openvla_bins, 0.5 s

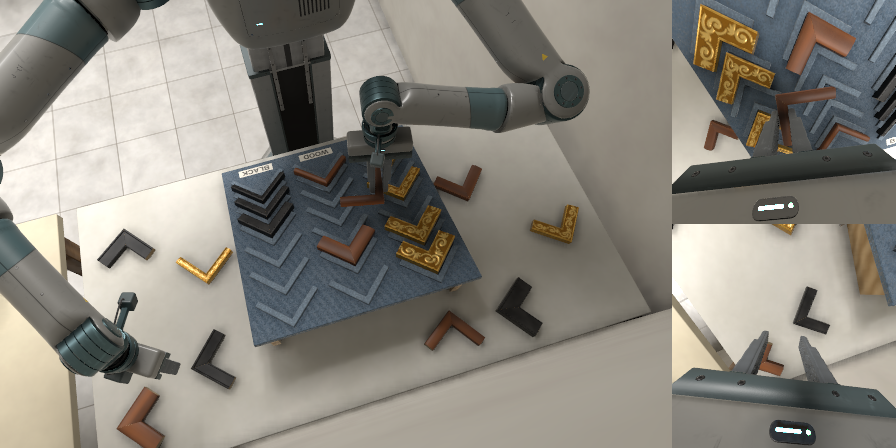R -360 283 917, 3 39 92, 96 24 -13, 57. L 98 -89 1039, 7 52 85, -100 8 4, 18. Base. Camera 1086, -2 -37 -93

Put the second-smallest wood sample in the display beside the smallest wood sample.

84 185 141 133 139 159 113 75 114 154 130 167 188 0 128 128 128
